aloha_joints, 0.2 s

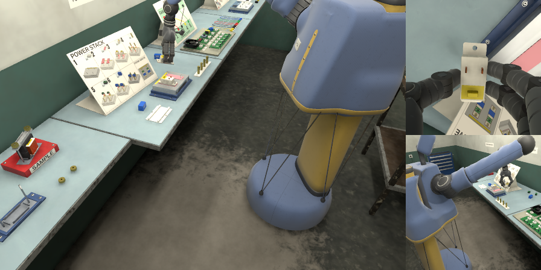R joints 122 42 -122 108 -72 11 51, 779 -283 933, 15 -3 -99, -21 98 -6, 28, tips 0 -26 176, 15 25 178, -15 25 178. Torso joints 560. Base. Camera 753 1184 1579, -10 -77 -63, -99 11 3
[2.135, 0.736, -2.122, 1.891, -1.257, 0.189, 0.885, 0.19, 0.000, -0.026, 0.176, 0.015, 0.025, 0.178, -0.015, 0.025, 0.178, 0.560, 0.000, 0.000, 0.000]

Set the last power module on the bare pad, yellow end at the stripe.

[2.120, 0.690, -2.070, 1.897, -1.276, 0.287, 1.272, 0.09, 0.000, -0.008, 0.169, 0.015, 0.010, 0.173, -0.015, 0.010, 0.173, 0.560, 0.000, 0.000, -0.001]
